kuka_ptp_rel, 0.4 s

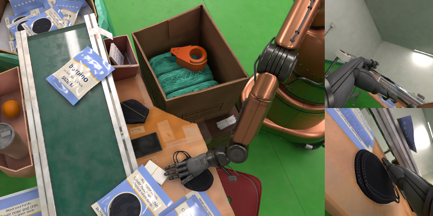R joints 12 92 -12 45 79 -44 -60, 649 -374 590, 8 -33 -94, 60 -73 31, 23, tips 47 87 62, 22 117 86, 3 130 85, -15 121 82. L joints 32 63 8 102 102 80 -106, 526 121 855, 15 -99 5, -92 -16 -36, 81, tips 13 10 103, 18 -89 104, 3 -89 105, -11 -90 102. Torso joints 21. Camera 928 -362 1731, -39 -15 -91, -35 94 0

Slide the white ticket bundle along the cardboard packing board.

R: PTP_REL {A1 -0.41, A2 1.67, A3 1.53, A4 -2.99, A5 2.83, A6 -3.22, A7 -2.22}
R: GRIP(21.7)
R: SET_index({index_x 0.0, index_y -1.4, index_z 1.3})
